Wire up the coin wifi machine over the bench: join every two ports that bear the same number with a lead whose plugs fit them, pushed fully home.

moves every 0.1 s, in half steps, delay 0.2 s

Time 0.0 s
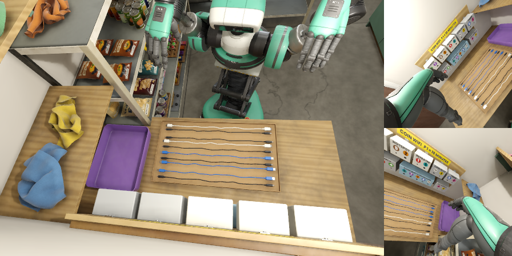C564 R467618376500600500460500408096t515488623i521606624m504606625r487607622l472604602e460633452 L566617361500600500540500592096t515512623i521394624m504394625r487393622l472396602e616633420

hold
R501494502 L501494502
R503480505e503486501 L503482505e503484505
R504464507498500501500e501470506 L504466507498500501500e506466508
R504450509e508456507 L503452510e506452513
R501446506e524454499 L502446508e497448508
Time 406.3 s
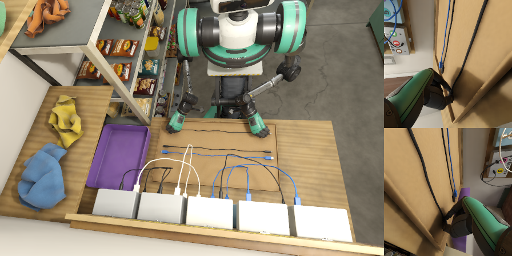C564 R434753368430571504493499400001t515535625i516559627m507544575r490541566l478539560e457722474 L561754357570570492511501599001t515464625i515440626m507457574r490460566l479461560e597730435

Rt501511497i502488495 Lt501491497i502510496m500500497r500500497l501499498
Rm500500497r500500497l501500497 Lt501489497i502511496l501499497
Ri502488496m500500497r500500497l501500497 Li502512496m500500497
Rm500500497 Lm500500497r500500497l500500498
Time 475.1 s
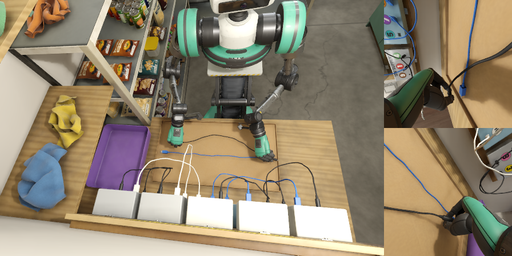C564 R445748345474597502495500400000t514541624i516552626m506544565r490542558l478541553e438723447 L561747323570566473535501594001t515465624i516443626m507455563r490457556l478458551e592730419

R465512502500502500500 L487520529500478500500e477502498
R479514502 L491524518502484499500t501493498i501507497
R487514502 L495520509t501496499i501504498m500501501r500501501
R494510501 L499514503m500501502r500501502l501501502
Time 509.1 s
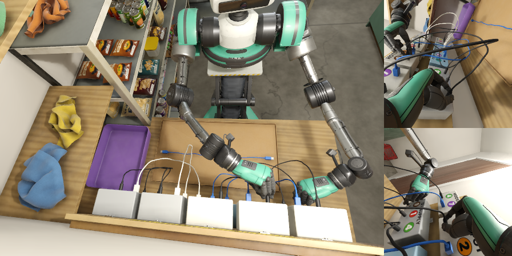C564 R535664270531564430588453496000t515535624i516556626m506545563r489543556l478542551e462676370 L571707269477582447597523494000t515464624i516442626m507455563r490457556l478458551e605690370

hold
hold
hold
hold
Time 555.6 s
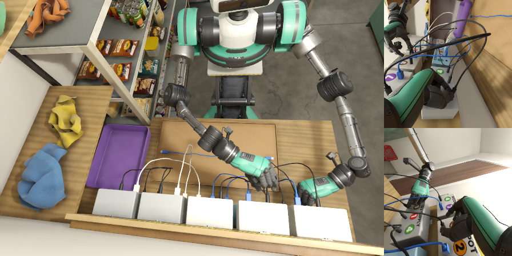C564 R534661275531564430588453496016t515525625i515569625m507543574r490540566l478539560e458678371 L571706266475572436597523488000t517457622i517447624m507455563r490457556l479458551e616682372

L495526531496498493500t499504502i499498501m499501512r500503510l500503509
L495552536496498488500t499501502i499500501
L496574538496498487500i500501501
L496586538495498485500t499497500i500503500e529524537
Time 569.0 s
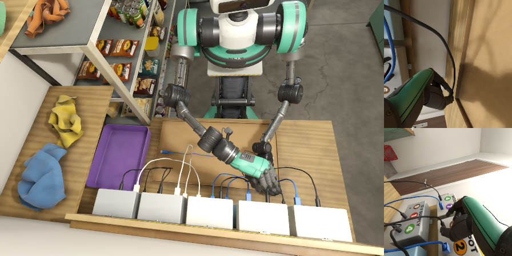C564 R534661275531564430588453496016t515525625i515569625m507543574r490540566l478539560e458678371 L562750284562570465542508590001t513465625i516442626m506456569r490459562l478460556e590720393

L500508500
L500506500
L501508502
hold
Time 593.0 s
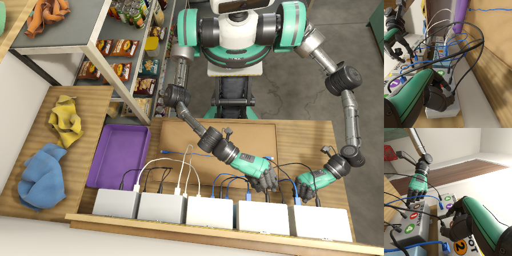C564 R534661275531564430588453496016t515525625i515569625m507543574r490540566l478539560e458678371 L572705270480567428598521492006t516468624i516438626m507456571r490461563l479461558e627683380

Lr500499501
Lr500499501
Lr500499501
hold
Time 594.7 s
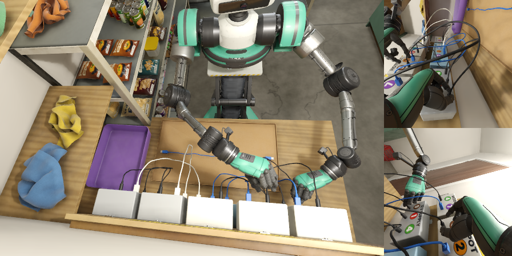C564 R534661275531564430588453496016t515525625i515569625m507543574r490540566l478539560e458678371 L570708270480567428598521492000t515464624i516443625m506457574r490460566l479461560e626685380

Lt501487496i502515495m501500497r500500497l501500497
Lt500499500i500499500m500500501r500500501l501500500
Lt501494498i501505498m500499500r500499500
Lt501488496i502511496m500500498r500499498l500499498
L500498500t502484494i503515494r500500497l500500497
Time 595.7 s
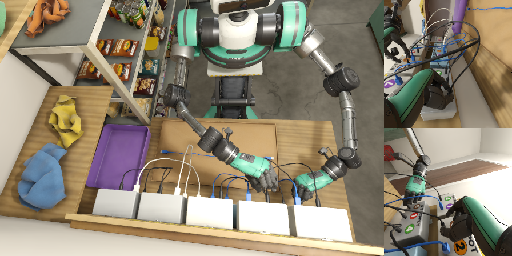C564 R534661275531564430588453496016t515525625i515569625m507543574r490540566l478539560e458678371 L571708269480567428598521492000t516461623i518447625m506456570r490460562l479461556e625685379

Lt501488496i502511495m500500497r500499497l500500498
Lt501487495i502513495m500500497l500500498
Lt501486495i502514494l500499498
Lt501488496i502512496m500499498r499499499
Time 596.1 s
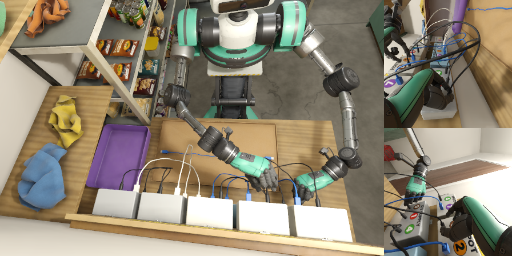C564 R534661275531564430588453496016t515525625i515569625m507543574r490540566l478539560e458678371 L571707269480567429598521492000t516461623i517447624m506456566r490459559l479460553e625685379

L502494499t501491497i502509497r499499499
L503492501t501494498i501506498m500499499l500499499
L503492501t500495499i500505498r500499499l500499500
L503492501t500496499i500504498m500500501r500499500
Lt500496499i500504499m500500502r500500501l501501502
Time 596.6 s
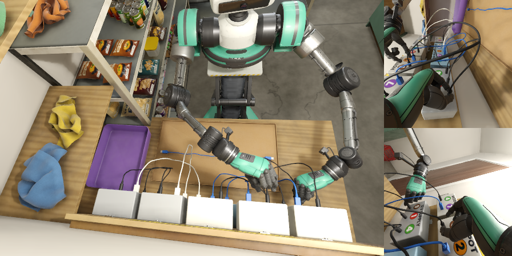C564 R534661275531564430588453496016t515525625i515569625m507543574r490540566l478539560e458678371 L571707269480567429598521492000t516462624i517446625m506455563r490458556l478459551e625684379

L502494499t500496499i500503499m500501503r500501502
L501498497t500497499m500501503r500501503l501501502
L501502497m500501503l500501502e501494497
Lr500500502l500501502
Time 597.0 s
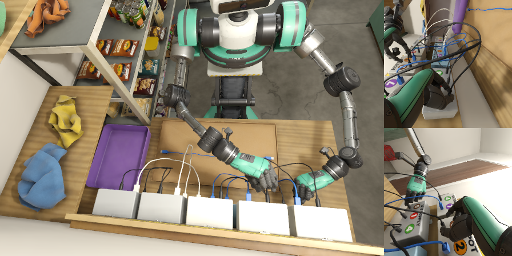C564 R534661275531564430588453496016t515525625i515569625m507543574r490540566l478539560e458678371 L571707270480567429598521492000t516463624i516445625m506455565r490458557l479459552e626684379

Li500503499m500500502r500500502
Ll501500501
Lt499498499l501500501
Li500502500l500500501
L501500502t500499500i500501500l499500500
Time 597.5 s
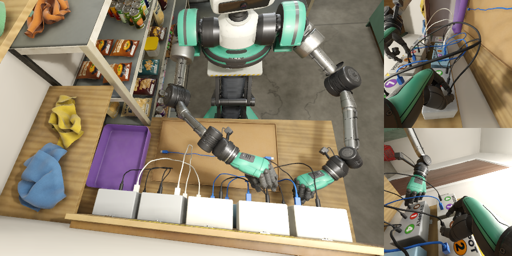C564 R534661275531564430588453496016t515525625i515569625m507543574r490540566l478539560e458678371 L571707269480567428597521492000t516463624i516445625m506456569r490458561l479460555e626684379

L501500506t500501500i500499500l500500499
L501500506t500501500
L501498506i500499500
hold
hold
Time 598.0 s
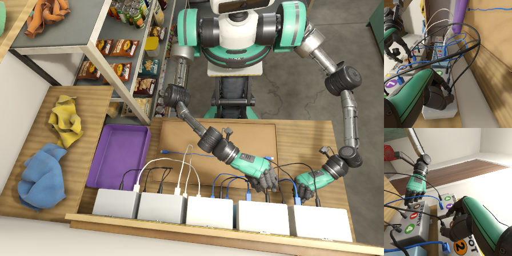C564 R534661274531564430588453496016t515525625i515569625m507543574r490540566l478539560e458678371 L571707270480567428598521492000t515464624i516444625m506456569r490458561l478460555e627684380

hold
hold
L499498498
L500494496
hold
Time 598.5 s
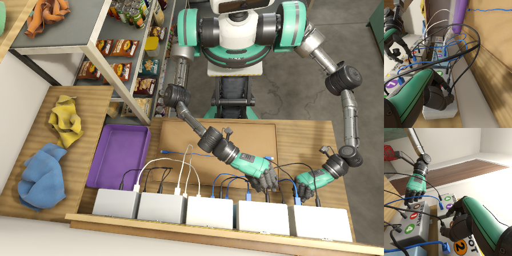C564 R534661275531564430588453496016t515525625i515569625m507543574r490540566l478539560e458678371 L571707271480567428598521492000t515464624i516443626m506456569r490458561l478460555e627684380

L499498498
hold
Lt500496501i501505500m500500506r500501505l500501505
hold
Lt499498500
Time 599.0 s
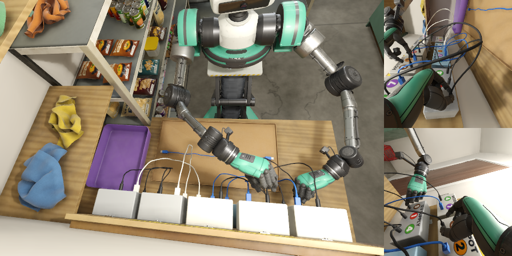C564 R534661275531564430588453496016t515525625i515569625m507543574r490540566l478539560e458678371 L571706270480567428598521492000t515464624i516443626m506456569r490458561l478460555e626683380

Lt500496498i501506498m500500501r500500501
Lt500491496i501510496m500500497r500500497l501499498
Lt501485495i502516494
L500500500m500500497r500500497l501499497
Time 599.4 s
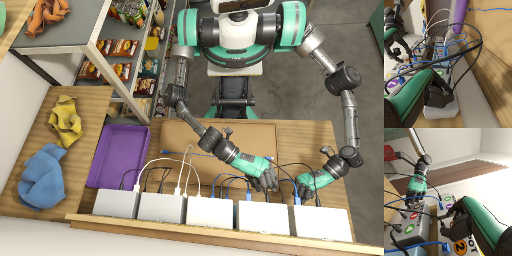C564 R534661275531564430588453496016t515525625i515569625m507543574r490540566l478539560e458678371 L571706270480567428598521492000t515463625i517445626m506456574r490459566l478461559e626683380

L499502498m500500497r500500497l501500498
L500504496m500500497l501500498
L499504494m500500497r500500497l500500498
hold
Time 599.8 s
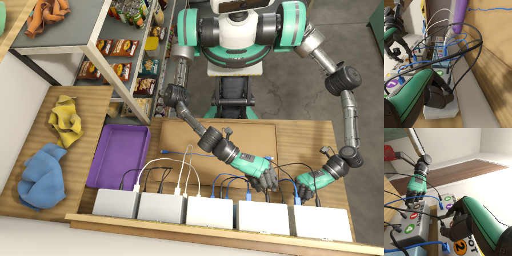C564 R534661275531564430588453496016t515525625i515569625m507543574r490540566l478539560e458678371 L571706270480567428597521492000t515462624i516447626m506456571r490459562l479460556e626683380

Lm500500497r500500497l500500498
hold
Lm500500497r500499497l500499498
hold
L501502497t501487496i503513495r500499499l500500499
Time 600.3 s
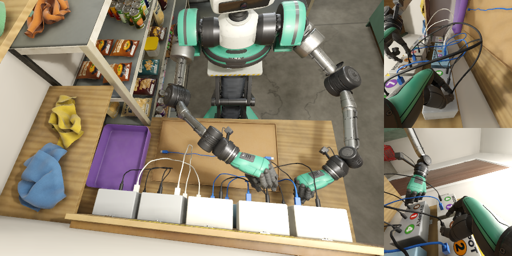C564 R534661275531564430588453496016t515525625i515569625m507543574r490540566l478539560e458678371 L571707270480567428597521492000t516462625i516447626m506456566r490460558l479460553e626684379

L501502502t500493498i501505498m500500503r500500503l501501502
L500504504t500500499i500497499m500500506r499499505l500501504
Lt500503500i499495500m500499508r500501507
Lt500503500i499495499m500500506
Lr500500502l500500502
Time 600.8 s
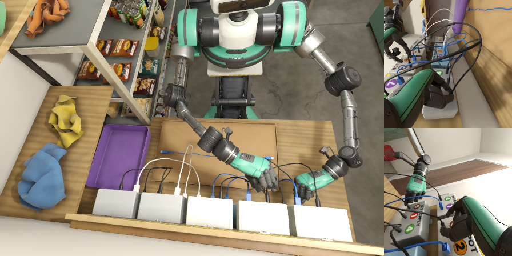C564 R534661275531564430588453496016t515525625i515569625m507543574r490540566l478539560e458678371 L571707270480567428598521492000t515463624i517445626m506456567r490459560l479460554e626684380

Lm500501502r500500502
Li499500500
L500500500i500500501l501500502
hold
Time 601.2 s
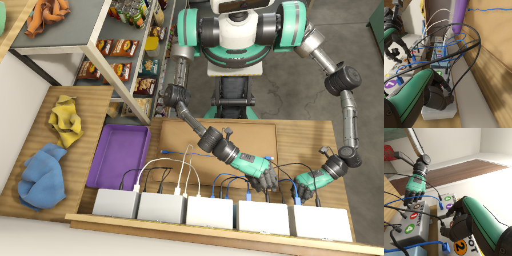C564 R534661275531564430588453496016t515525625i515569625m507543574r490540566l478539560e458678371 L571707270480567428598521492002t515465624i516441625m507457574r490459565l478460557e626684380

hold
Lt500495500i500505500l500500501
Li500506500
L500500500t500495500i501507500
Lt501497499i501504499
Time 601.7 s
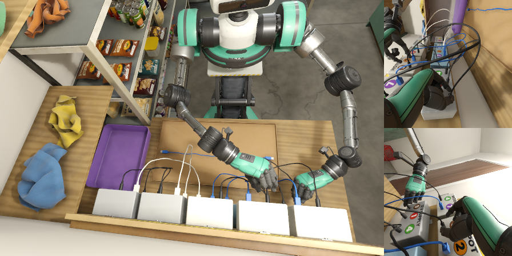C564 R534661275531564430588453496016t515525625i515569625m507543574r490540566l478539560e458678371 L571707270480567428598521492001t515465625i516441626m507457574r490460566l479461559e626684380

L499500498t502485495i503516494m500500498r500500499l500500499
Lt503474490i505526489m500500497r500500497l501500497
L502500495t503469487i505529486m500500497
L502500490i505528486m500500497r500500497
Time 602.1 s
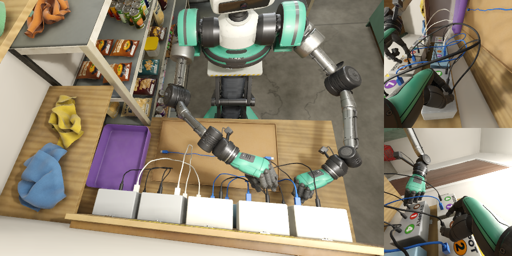C564 R534661275531564430588453496016t515525625i515569625m507543574r490540566l478539560e458678371 L571707270480567428597521492000t515463625i517447626m507457574r490460566l479461559e626684380

L502498481m500500497r500500497l500500498
L504498471m500500497l500500498
L504498462m500500497r500500497l500500498
L503500456m500500497r500500497l500499498
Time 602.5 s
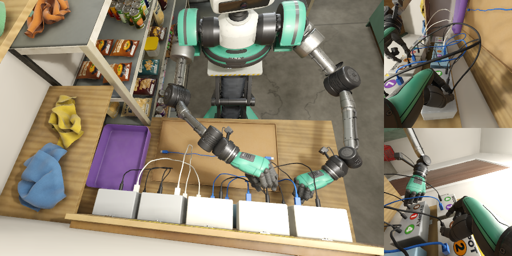C564 R534661275531564430588453496016t515525625i515569625m507543574r490540566l478539560e458678371 L571707270479567429597521492000t516462625i517447626m507457570r490460562l479461556e625684379

L504502454
Lm500500497r500499498l500499498
L505506464
L505506479
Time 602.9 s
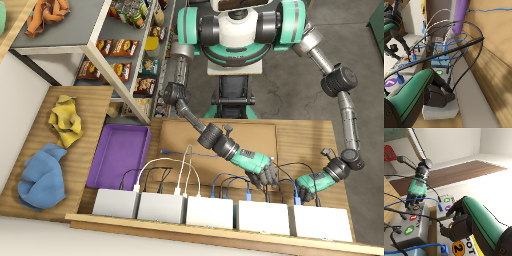C564 R534660277531564429588453496016t515525625i515569625m507543574r490540566l478539560e459678371 L571706268479568430597521491000t519463625i518447626m507457566r490460559l479460553e622683376

L505506491m500499498r499499499l500499499
L502506499
L500504500
Lm500499500r500499499l500500499
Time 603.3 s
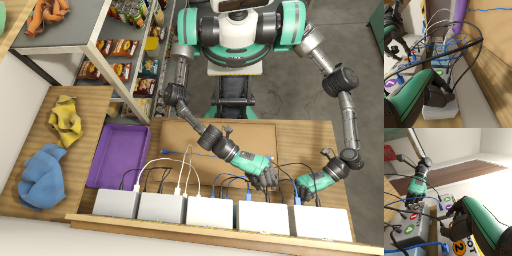C564 R534661275531564430588453496016t515525625i515569625m507543574r490540566l478539560e458678371 L571706269479567429597521491000t518462625i517447626m507456564r490459557l478459552e624684378

hold
L500502496
hold
L501502497t501474489i504525488m500500501l500500501
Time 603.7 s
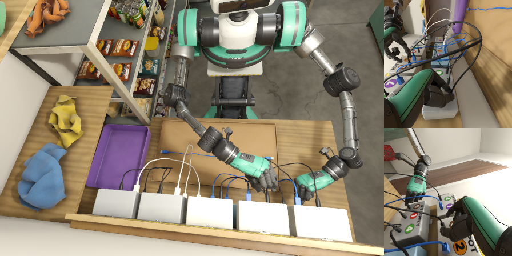C564 R534661275531564430588453496016t515525625i515569625m507543574r490540566l478539560e458678371 L571707269480567428598521492000t517462625i517447626m507455563r490458556l478458551e625684379

L500500500t500489495i502510495m500501505r500501502l501501503
Lt499506499i499492499m500502508r500502507l501502507
Lt499513499i498486499m500500506r500502509l501502505
L499498503t498514500i497484499m500500506
L500496504i498489500m500501503r500500504l500500502
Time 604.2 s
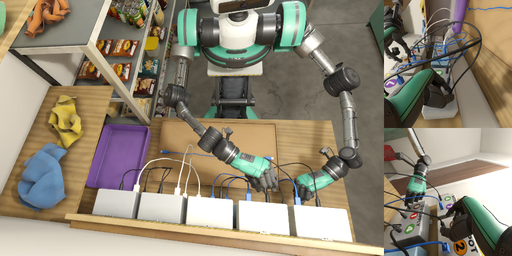C564 R534661274531564430588453496016t515525625i515569625m507543574r490540566l478539560e458678371 L571707269480567428598521492000t516463624i517445626m507456568r490459559l478460554e625684379

L501494506t500503500i500497500m500501503
L504490507l500500502
L512488514
R499498503 L523490524
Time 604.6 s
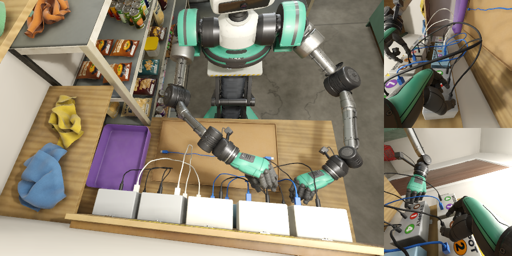C564 R534661275531564430588453496016t515525625i515569625m507543574r490540566l478539560e458678371 L571706270480567428598521492017t515476624i515430625m507457573r490460566l478461558e626684380

R496496511497504499500 L545496540e545490540
R490492521495510498500 L567500558
R481492534494516496500 L577502574
R473494549491520495500 L573500584
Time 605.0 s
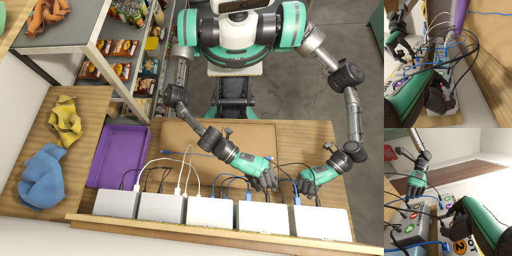C564 R533661275531564429588452495016t515525625i515569625m507543574r490540566l478539560e458679371 L576705275480567428598521492016t515475624i515431625m507457574r490460566l478461559e632683385

R463504561491526495500 L561498588
R453518568491530495500 L552496588
R445536570494532496500 L539504570504496500500
R440552568496532497500 L522516545508490498500
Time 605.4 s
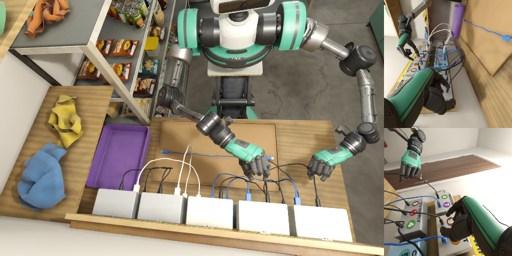C564 R528660284521559422585450486016t515525625i515569625m507543574r490540566l478539560e448687377 L591705292480566428598521492016t515475624i515431625m507457574r490460566l478461559e645678402

R436566561499530498500 L504530518510486497500
R435574554500528500500e476570579 L490538503511482499500
R438580551503528501500 L479540497509478500500
R437582549505528502500 L475540499506476499500
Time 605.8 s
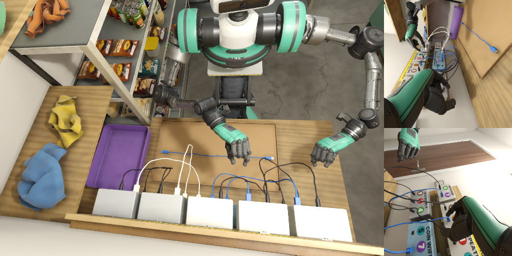C564 R515670299505555417579447469016t515525625i515569625m507543574r490540566l478539560e439702391 L597708302485570430598520499016t515475624i515431625m507457574r490460566l478461559e651670413

R449564537504522503500 L479530502503482501500
R473532518504512503500
L498504501500498500500
R501502497
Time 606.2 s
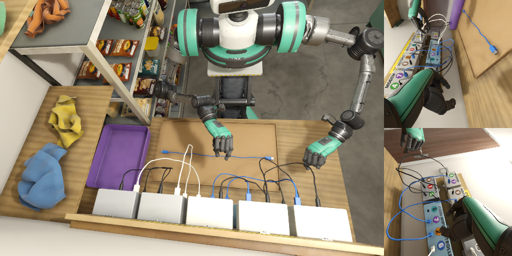C564 R502686309490556418572447455016t515525625i515569625m507543574r490540566l478539560e435713407 L593716302496573432597520515016t515475624i515431625m507457574r490460566l478461559e651671412

hold
hold
L498498501
R500502500
